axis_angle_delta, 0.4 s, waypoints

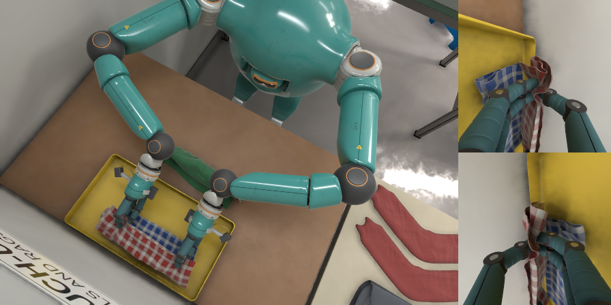R 746 -122 868, 89 -1 -45, -45 2 -89, 0, tips 0 -6 142, 12 7 144, -12 6 145. L 750 63 870, 90 -1 -43, 43 -1 90, 0, tips 0 10 145, 12 -3 146, -12 -3 146. Base. Camera 690 113 1669, -31 -10 -95, -49 87 7

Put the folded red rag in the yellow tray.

right position: -1.7 0.0 -1.3; rotation: 0.04 1.00 0.00 4.7; thumb: 0.0 1.9 -1.1; index: 0.0 -1.4 -0.6; middle: 0.0 -1.5 -0.7
left position: -1.7 -0.1 -1.4; rotation: 0.05 1.00 0.00 4.8; thumb: 0.0 -2.5 -1.5; index: 0.0 1.8 -1.0; middle: 0.0 1.8 -1.0
